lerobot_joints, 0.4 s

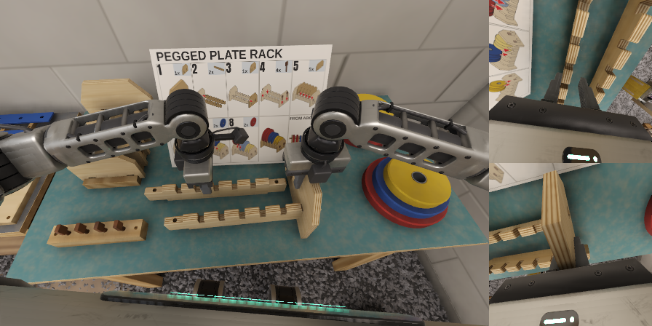R joints 57 37 -76 116 64 -95 66, 355 -112 94, 0 0 -100, 15 -99 0, 15. L joints 52 36 -73 116 61 -97 -7, 348 110 83, -1 0 -100, -99 -15 1, 32. Torso joints 403. Base. Head 4 56. Camera 111 5 524, 56 4 -83, 7 -100 0
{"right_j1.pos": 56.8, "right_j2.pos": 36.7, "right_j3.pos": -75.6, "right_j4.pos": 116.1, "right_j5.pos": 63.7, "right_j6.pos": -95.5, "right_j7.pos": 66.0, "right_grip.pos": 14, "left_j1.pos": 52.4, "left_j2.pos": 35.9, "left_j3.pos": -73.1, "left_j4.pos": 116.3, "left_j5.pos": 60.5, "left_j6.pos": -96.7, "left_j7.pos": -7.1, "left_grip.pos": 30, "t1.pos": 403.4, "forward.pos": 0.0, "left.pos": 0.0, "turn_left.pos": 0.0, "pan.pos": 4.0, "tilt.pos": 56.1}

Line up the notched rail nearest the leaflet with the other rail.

{"right_j1.pos": 56.7, "right_j2.pos": 36.8, "right_j3.pos": -75.5, "right_j4.pos": 116.1, "right_j5.pos": 63.8, "right_j6.pos": -95.2, "right_j7.pos": 65.8, "right_grip.pos": 1, "left_j1.pos": 52.4, "left_j2.pos": 36.3, "left_j3.pos": -73.1, "left_j4.pos": 115.7, "left_j5.pos": 60.3, "left_j6.pos": -96.4, "left_j7.pos": -7.9, "left_grip.pos": 30, "t1.pos": 403.5, "forward.pos": -0.1, "left.pos": 0.0, "turn_left.pos": 0.0, "pan.pos": 3.9, "tilt.pos": 56.0}
